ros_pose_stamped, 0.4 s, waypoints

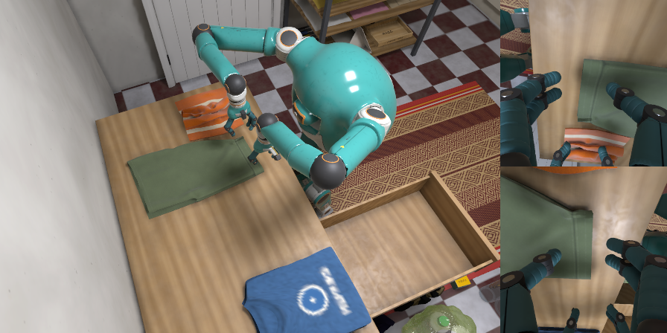R 366 -114 919, 1 9 -100, -100 3 0, 56, tips 0 -37 145, 12 36 146, -12 35 146. L 358 40 915, -1 -9 -100, 100 -1 -1, 56, tips 0 37 145, 12 -36 146, -12 -36 146. Base. Camera 756 658 2103, -24 -44 -86, -86 51 -2
right_pose: {position: {x: 0.3657, y: -0.1141, z: 0.9189}, orientation: {x: -0.697, y: 0.716, z: 0.030, w: 0.033}}
right_gripper: {position: 0.0556}
right_thumb: {thumb_x: 0.0000, thumb_y: -0.0370, thumb_z: 0.1452}
right_index: {index_x: 0.0115, index_y: 0.0359, index_z: 0.1464}
right_middle: {middle_x: -0.0115, middle_y: 0.0355, middle_z: 0.1464}
left_pose: {position: {x: 0.3579, y: 0.0403, z: 0.9149}, orientation: {x: 0.710, y: 0.703, z: -0.035, w: 0.030}}
left_gripper: {position: 0.0558}
left_thumb: {thumb_x: 0.0000, thumb_y: 0.0372, thumb_z: 0.1452}
left_index: {index_x: 0.0115, index_y: -0.0356, index_z: 0.1462}
left_middle: {middle_x: -0.0115, middle_y: -0.0358, middle_z: 0.1464}
base: {forward: 0.0000, left: 0.0000, turn_left: 0.000}

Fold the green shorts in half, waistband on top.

right_pose: {position: {x: 0.3656, y: -0.1145, z: 0.9189}, orientation: {x: -0.697, y: 0.716, z: 0.030, w: 0.033}}
right_gripper: {position: 0.0560}
right_thumb: {thumb_x: 0.0000, thumb_y: -0.0366, thumb_z: 0.1452}
right_index: {index_x: 0.0115, index_y: 0.0367, index_z: 0.1464}
right_middle: {middle_x: -0.0115, middle_y: 0.0364, middle_z: 0.1467}
left_pose: {position: {x: 0.3577, y: 0.0400, z: 0.9150}, orientation: {x: 0.710, y: 0.703, z: -0.034, w: 0.030}}
left_gripper: {position: 0.0562}
left_thumb: {thumb_x: 0.0000, thumb_y: 0.0375, thumb_z: 0.1452}
left_index: {index_x: 0.0115, index_y: -0.0367, index_z: 0.1464}
left_middle: {middle_x: -0.0115, middle_y: -0.0362, middle_z: 0.1464}
base: {forward: 0.0032, left: 0.0160, turn_left: -0.049}
